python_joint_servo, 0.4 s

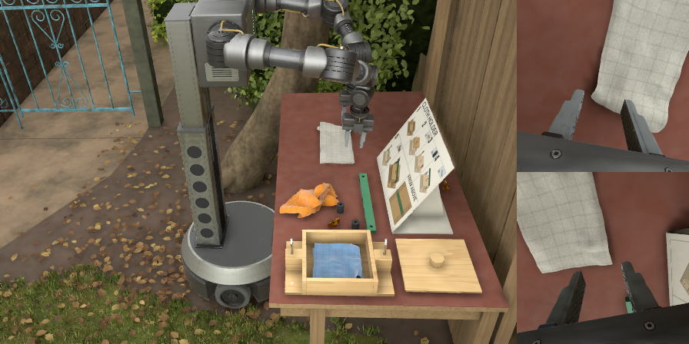R joints 89 16 -120 87 -61 5 -111, 519 -165 882, -8 0 -100, 100 2 -8, 45. L joints 85 -3 -115 71 -66 7 78, 516 17 882, -8 0 -100, -100 -3 8, 46. Torso joints 824. Base. Camera 364 -1810 1968, -10 80 -59, 99 9 -5
right.servo_j([1.547, 0.287, -2.094, 1.512, -1.067, 0.086, -1.933])
right.gripper.move(0.045)
left.servo_j([1.482, -0.058, -2.004, 1.240, -1.158, 0.129, 1.353])
left.gripper.move(0.046)
torso.move(0.824)
base.move(0.000, 0.000, 0.000)

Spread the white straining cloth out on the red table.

right.servo_j([1.546, 0.280, -2.067, 1.531, -1.095, 0.069, -1.807])
left.servo_j([1.492, -0.018, -1.992, 1.304, -1.164, 0.111, 1.370])
